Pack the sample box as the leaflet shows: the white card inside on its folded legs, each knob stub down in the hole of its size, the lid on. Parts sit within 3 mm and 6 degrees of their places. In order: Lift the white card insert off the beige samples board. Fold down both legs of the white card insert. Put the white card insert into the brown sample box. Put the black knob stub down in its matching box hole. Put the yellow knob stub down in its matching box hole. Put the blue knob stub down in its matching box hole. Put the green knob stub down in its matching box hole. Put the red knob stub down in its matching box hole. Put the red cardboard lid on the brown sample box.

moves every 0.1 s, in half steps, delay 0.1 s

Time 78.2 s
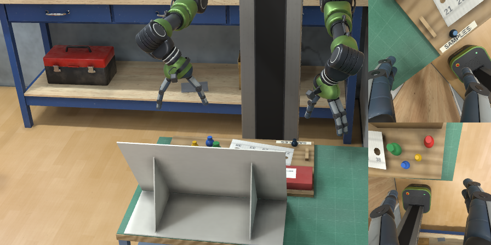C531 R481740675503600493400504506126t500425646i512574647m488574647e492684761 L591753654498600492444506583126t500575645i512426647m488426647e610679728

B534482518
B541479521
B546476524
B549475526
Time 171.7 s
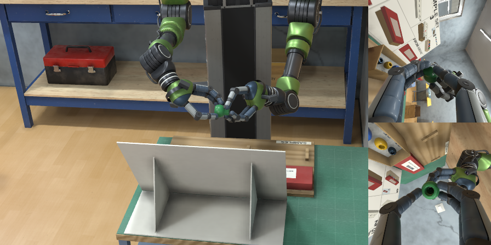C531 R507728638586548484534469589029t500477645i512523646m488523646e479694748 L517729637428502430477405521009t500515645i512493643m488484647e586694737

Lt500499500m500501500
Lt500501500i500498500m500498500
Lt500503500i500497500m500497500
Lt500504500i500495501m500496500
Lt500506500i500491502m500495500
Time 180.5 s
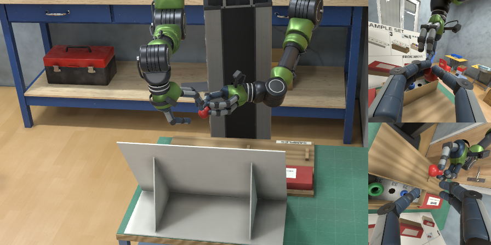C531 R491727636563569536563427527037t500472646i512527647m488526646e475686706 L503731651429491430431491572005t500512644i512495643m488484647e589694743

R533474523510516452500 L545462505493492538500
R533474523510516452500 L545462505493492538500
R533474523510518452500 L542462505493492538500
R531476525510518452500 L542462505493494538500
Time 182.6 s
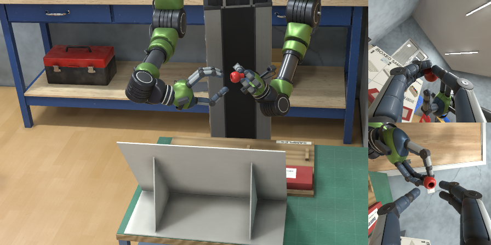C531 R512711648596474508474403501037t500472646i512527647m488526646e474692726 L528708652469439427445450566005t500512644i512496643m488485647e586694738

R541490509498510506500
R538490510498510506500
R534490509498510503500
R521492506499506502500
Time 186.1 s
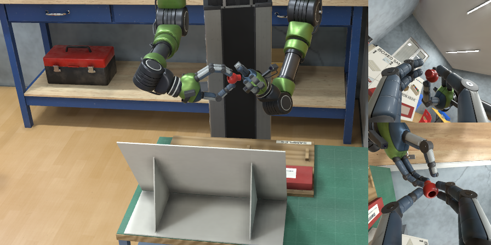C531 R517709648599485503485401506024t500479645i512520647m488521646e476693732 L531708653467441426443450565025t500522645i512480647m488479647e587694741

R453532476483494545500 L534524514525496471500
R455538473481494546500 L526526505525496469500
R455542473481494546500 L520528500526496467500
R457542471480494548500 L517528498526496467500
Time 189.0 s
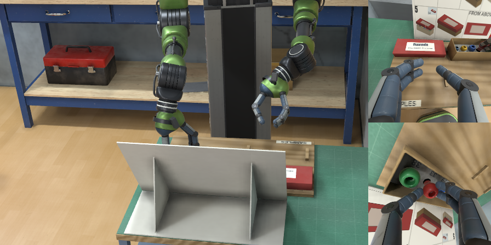C531 R483757627536593492579474555024t500480645i512520647m488521646e478692727 L548746649478557421404500527025t500522645i512480647m488479647e594690769

R502512501
R500514503
R500514503500500500500
R500512503
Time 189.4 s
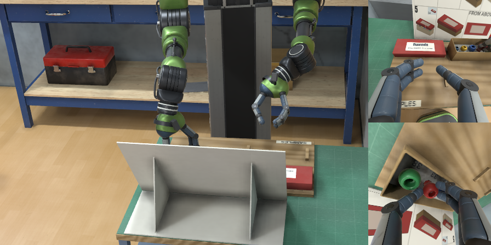C531 R483759627535593492579475557024t500480645i512520647m488521646e478692727 L548746648478558421404500527025t500522645i512480647m488479647e594690769

hold
hold
Rt500507498i500494498m500494498
Rt500505499i500495499m500495499
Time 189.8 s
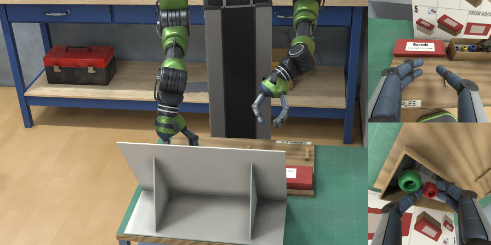C531 R483760627536593492579475556024t500480645i512520647m488521646e478692726 L548746649478557421404500527025t500522645i512480647m488479647e594690769

hold
hold
Rt500503499i500498499m500498499
Rt500501500i500500499m500500499
Rt500499500i500502500m500502500
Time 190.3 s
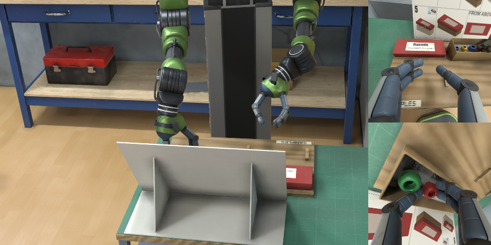C531 R483760627536593492579475556025t500479646i512520647m488521646e478692726 L548746649478557421404500527025t500522645i512480647m488479647e594690769

Rt500497500i500503500m500503500
Ri500503500
hold
Rt500497500i500504501m500499500
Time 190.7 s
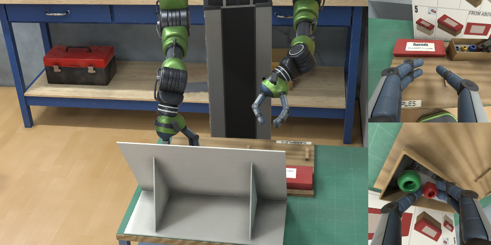C531 R483760627535593492579475556027t500478646i512520646m488524646e478692727 L548746649478557421404500527025t500522645i512480647m488479647e594690769

Rt500497500i500505501m500499500
R499494502t500496500i500506501
R499484502i500507501
R502466501t500496500
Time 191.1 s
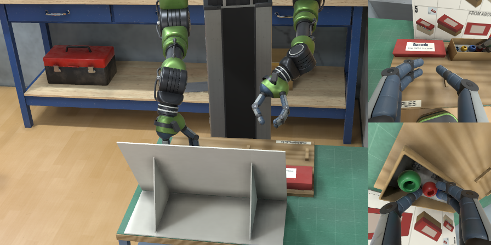C531 R483760627535593492579475556030t500476645i512523646m488523646e478692727 L548746648478557421404500527025t500522645i512480647m488479647e594690769

R503448500
R511432499t500499500i500500501
R522424497t500501500i500498500
R529430495m500501500
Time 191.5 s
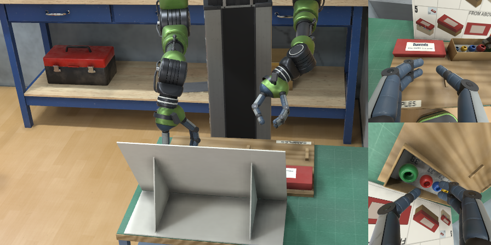C531 R484752627535593492579475556034t500473645i512526647m488523646e478692727 L547746649478557421404500527025t500522645i512480647m488479647e594690769

R528442494
R521462496
hold
hold
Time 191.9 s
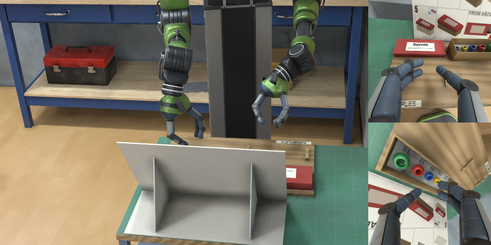C531 R488743625535593492579475556033t500475645i512525647m488524646e479692726 L548746649478557421404500527025t500522645i512480647m488479647e594690769

R500496503
hold
hold
R511502499499496502500t500495500i500504499m500505500
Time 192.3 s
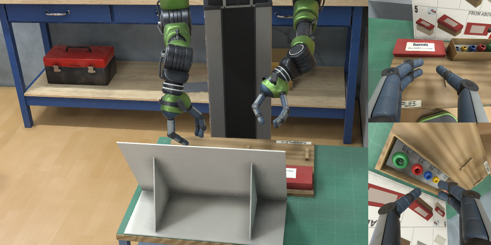C531 R488742626535593492579475556033t500475645i512525647m488524646e479692726 L548746649478557421404500527025t500522645i512480647m488479647e594690769

R525506494499490504500t500487500i500513499m500513500
R547512489498482509500t500479500i500521500m500521500
R564518487499476512500t500475500i500526500m500526500
R576520484497472513500t500473500i500528500m500528500
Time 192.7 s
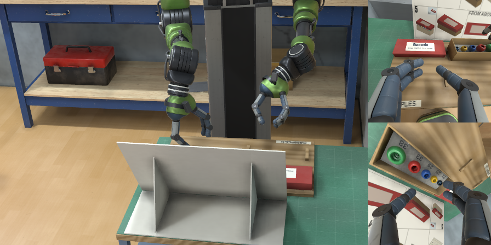C531 R493744624533594494576477561062t500460645i512538647m488538647e480692725 L547746649478558421404500527025t500522645i512480647m488479647e594690769

R580522482496468515500t500479500i500522500m500522500
R582522483496468515500
R582522480496468515500
R582522483496470515500
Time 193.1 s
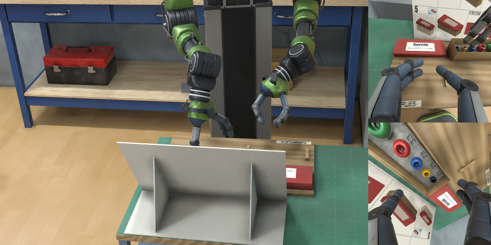C531 R506748621526597498565484574110t500436646i512563647m488563647e483690720 L548746648478558421404500527025t500522645i512480647m488479647e594690769

R580522482496468515500
R582522483496468515500
R582522483497468513500
R583522482497470513500
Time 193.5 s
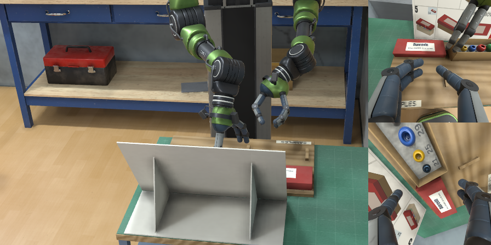C531 R519752618517598500552491585112t500435646i512564647m488564647e488688714 L548746649478558421404500527025t500522645i512480647m488479647e594690769

R582522483496470515500
R582522483496468515500
R582522483496468515500
R580522482497468513500
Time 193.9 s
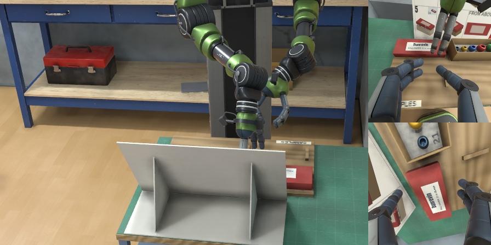C531 R532756614509600501537496593112t500435646i512564647m488564647e496685707 L548746648478558421404500527025t500522645i512480647m488479647e594690769

R579520483496470512500
R567516486497474510500
R550512491497480508500
R529506495
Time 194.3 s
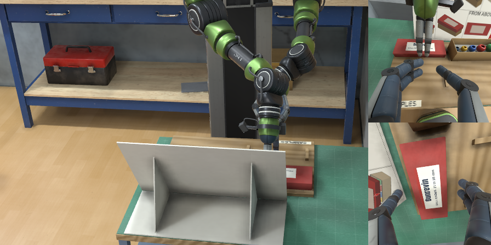C531 R545760611501600501521499598112t500435646i512564647m488564647e504678700 L548746648478558421404500527025t500522645i512480647m488479647e594690769

hold
hold
hold
hold
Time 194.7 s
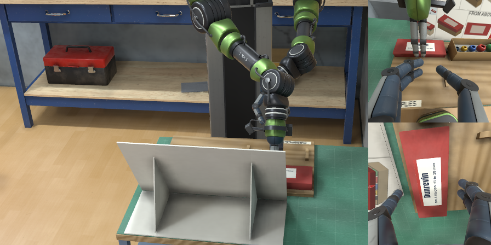C531 R547760611500600500518500598112t500435646i512564647m488564647e507676698 L548746649478557421404500527025t500522645i512480647m488479647e594690769

hold
hold
hold
R496498502
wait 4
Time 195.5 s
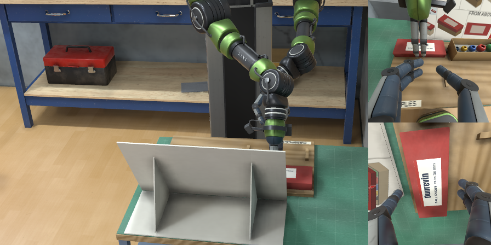C531 R547760611500600500518500598112t500435646i512564647m488564647e507676698 L548746649478557421404500527025t500522645i512480647m488479647e594690769

R499506502t500508500i500493500m500492500
R500516503t500512500i500489500m500489500
R500528503t500511500i500489500m500489500
R500536503t500511500i500489500m500489500
R499536502499500502500t500501500i500500499m500499500
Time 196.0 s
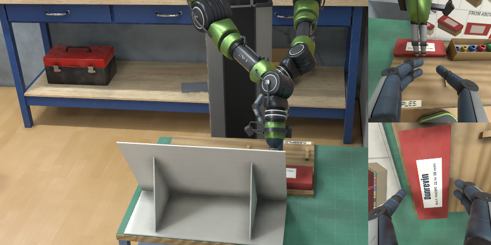C531 R547763611500600500518500598091t500446646i512554647m488554647e508675696 L548746649478557421404500527025t500522645i512480647m488479647e594690769

R499530502t500505500i500497500m500496500
R499518502t500511500i500492500m500492500
R499508502500500500500t500518499i500486500m500486500
hold
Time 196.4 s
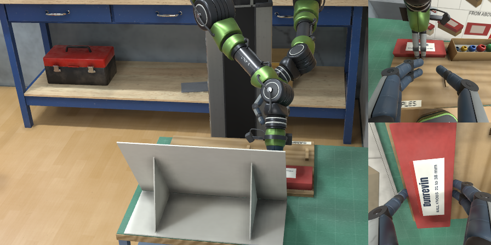C531 R547768610499600500518500598083t500450646i512551647m488551647e510672693 L548746648478557421404500527025t500522645i512480647m488479647e594690769

Rt500517499i500486500m500485500
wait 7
R498500503
R498488503
R498472503
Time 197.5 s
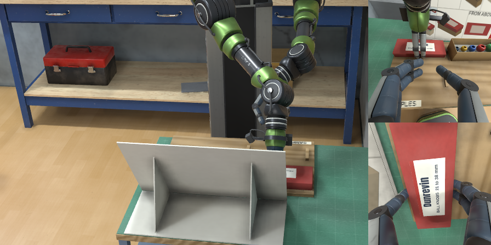C531 R547768610500600500518500598081t500452645i512550647m488550647e510672693 L548746649478557421404500527025t500522645i512480647m488479647e594690769

R498444503
R498418503 L498498503
R487404507
R471404511
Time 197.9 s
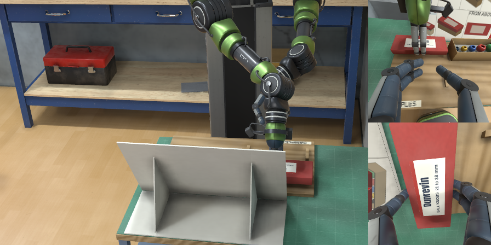C531 R547759610500600500518500598081t500452645i512550647m488550647e506677699 L548746648478557421404500527025t500522645i512480647m488479647e594690769

R437430519
R404460529500498500500
R378484536
R366494537
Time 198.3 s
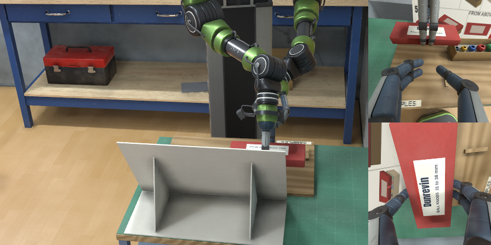C531 R537748613500600500518501598081t500452645i512550647m488550647e497684708 L548746649478557421404499527025t500522645i512480647m488479647e594690769

R363498538502498501500
R363500538502498501500
R365500539
R366500537500498500500
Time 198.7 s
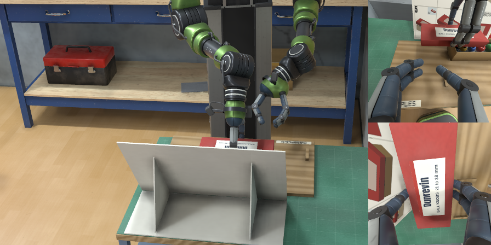C531 R517748619500600500517500599081t500452645i512550647m488550647e489689717 L547746649478557421404500527025t500522645i512480647m488479647e594690769

R376502535500498500500
R391506531
R424514522
R458520515
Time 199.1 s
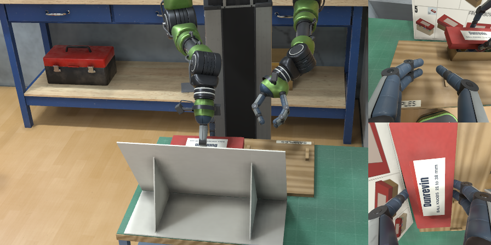C531 R497749624500600500515500599081t500452645i512550647m488550647e482692726 L547746649478557421404500527025t500522645i512480647m488479647e594690769

R484518508
R495510503
hold
hold
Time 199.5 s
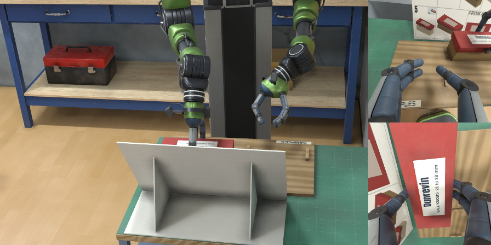C531 R491751626500600500515500599081t500452645i512550647m488550647e481692729 L547746649478558421404500527025t500522645i512480647m488479647e594690769

hold
R499504502500498500500
R500510500
R500516500
R500520500
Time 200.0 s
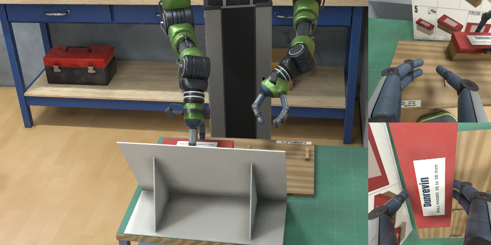C531 R491752626500600500515500599081t500452645i512550647m488550647e481692728 L547746649478557421404500527025t500522645i512480647m488479647e594690769

R500522500
R500522500
R500520503
R500518503
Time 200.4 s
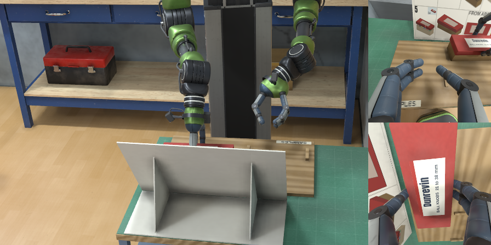C531 R491756626500600500515500599081t500452645i512550647m488550647e481692728 L547746649478558421404500527025t500522645i512480647m488479647e594690769

R500512503
hold
hold
hold
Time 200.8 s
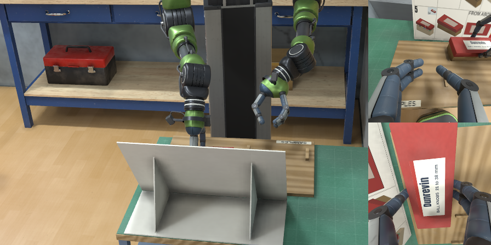C531 R491758626500600500515500599081t500452645i512550647m488550647e481692728 L547746649478557421404500527025t500522645i512480647m488479647e594690769

R499498502
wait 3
R500500503t500514499i500488500m500487500
Rt500506500i500495500m500495500
Rt500499500i500501500m500501500
Rt500498500i500502500m500502500
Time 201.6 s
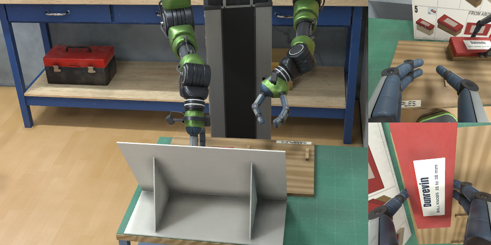C531 R491758626500600500515500599084t500450645i512552646m488551647e481692728 L547746649478557421404500527025t500522645i512480647m488479647e594690769

Rt500497500i500503500m500503500
Rt500497500i500504500m500504500
Rt500488500i500510500m500510500
Rt500485500i500513500m500513500
Ri500510500m500510500
hold
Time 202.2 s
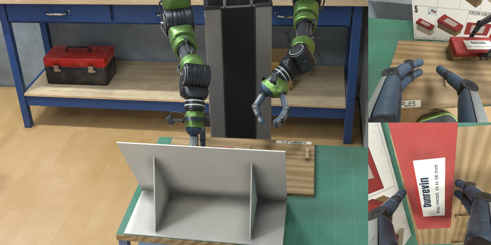C531 R491758626500600500515500599103t500440646i512560647m488560647e481692728 L547746649478558421404500527025t500522645i512480647m488479647e594690769

hold
R499490502
R499478502
R498458506497500500500
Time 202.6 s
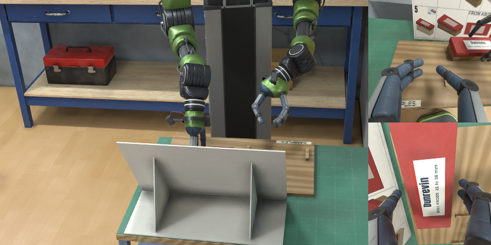C531 R491758626500600500515500599114t500434645i512565647m488565647e481692728 L547746649478557421404500527025t500522645i512480647m488479647e594690769

R495438509494500501500
R481428524486500499500
R466424540474500500500
R450428557464500500500
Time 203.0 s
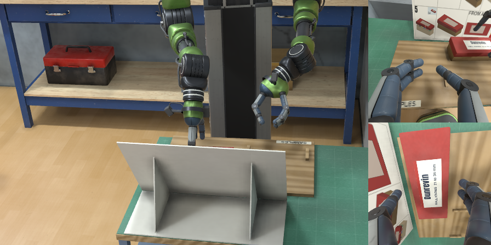C531 R490748627500600495515504599115t500434645i512565647m488565647e479693735 L547746648478558421404500527025t500522645i512480647m488479647e594690769

R440432567458500502500
R437438570455500503500
R437442570455500503500
R449452559460500502500
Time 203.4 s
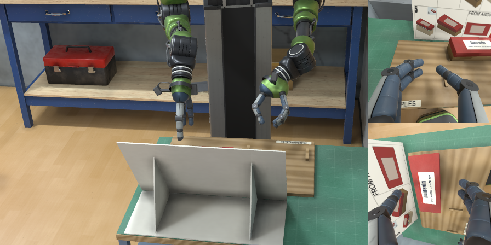C531 R481738636499597476514524596115t500434645i512565647m488565647e477693752 L547746649478557421404500527025t500522645i512480647m488479647e594690769

R461464543470500502500
R477478525480500502500
R490488513
hold
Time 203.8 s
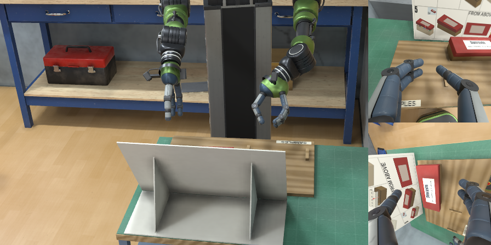C531 R474731643498591458514542590115t500434645i512565647m488565647e478691768 L547746649478557421404500527025t500522645i512480647m488479647e594690769

hold
hold
hold
hold
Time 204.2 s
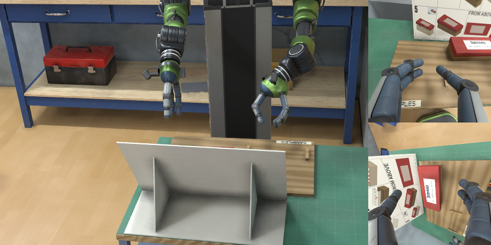C531 R474731643498590457514543589115t500434645i512565647m488565647e478690770 L547746649478557421404500527025t500522645i512480647m488479647e594690769

R500500503
hold
hold
hold
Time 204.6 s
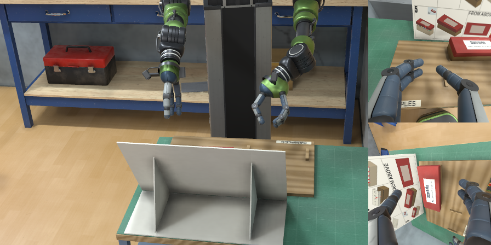C531 R474731644498590457514543589115t500434645i512565647m488565647e478690770 L547746649478557421404500527025t500522645i512480647m488479647e594690769

hold
hold
hold
hold
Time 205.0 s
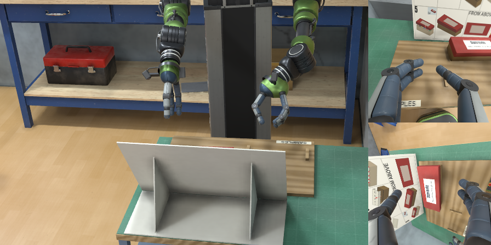C531 R474731644498590457514543589115t500434645i512565647m488565647e478690770 L547746649478557421404500527025t500522645i512480647m488479647e594690769

done
